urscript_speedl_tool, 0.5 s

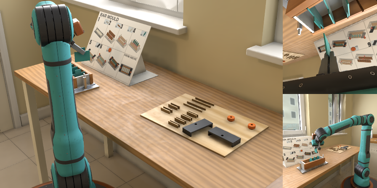R -296 612 1749, 68 68 26, -36 0 93, 2. Camera 1561, -1 43 90, 100 3 0

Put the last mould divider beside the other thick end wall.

speedl(in_tool([0.104, 0.167, -0.016, -0.26, 0.03, -0.25]), a=5)
rq_move(254)
